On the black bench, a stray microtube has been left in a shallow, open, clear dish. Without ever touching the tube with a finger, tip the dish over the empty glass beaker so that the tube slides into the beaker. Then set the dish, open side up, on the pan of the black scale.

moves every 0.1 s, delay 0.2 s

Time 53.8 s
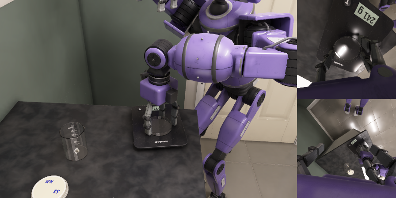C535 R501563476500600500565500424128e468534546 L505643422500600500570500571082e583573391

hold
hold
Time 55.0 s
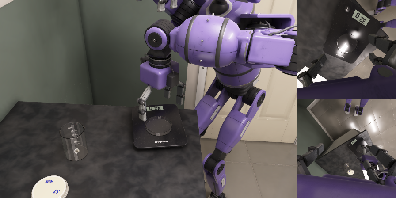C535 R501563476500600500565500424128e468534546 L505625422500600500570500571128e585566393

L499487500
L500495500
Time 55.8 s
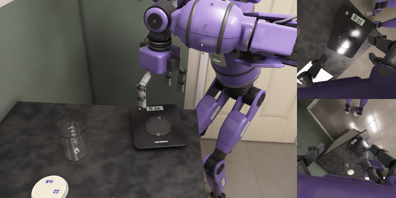C535 R501563476500600500565500424128e468534546 L505617422500600500570500571128e585563394

hold
hold
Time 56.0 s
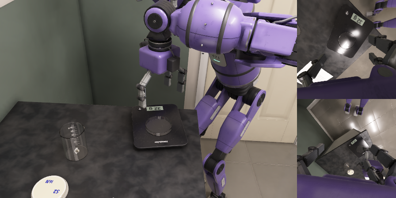C535 R501563476500600500565500424128e468534546 L505617422500600500570500571128e585563394

hold
hold
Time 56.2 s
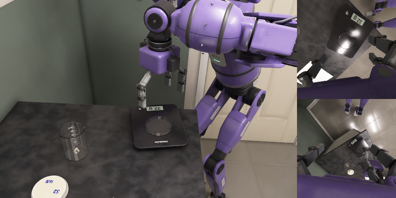C535 R501563476500600500565500424128e468534546 L505617422500600500570500571128e585563394

done
